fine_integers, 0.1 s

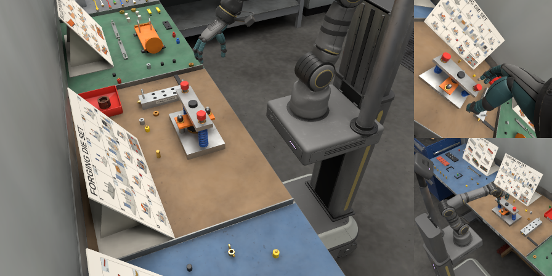R 391 -73 256, 0 -1 -100, 100 1 0, 61, tips 13 2 105, 20 76 105, 6 76 105. Base. Camera 692 847 825, -20 -70 -69, -94 33 -5
39121,-7345,25649,22091,22268,-42,6087,1305,218,10470,1984,7564,10507,551,7565,10547,0,0,0

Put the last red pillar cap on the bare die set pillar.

38738,-7158,25146,21953,22467,-176,6103,1312,217,10470,1981,7583,10506,548,7584,10548,5,9,0
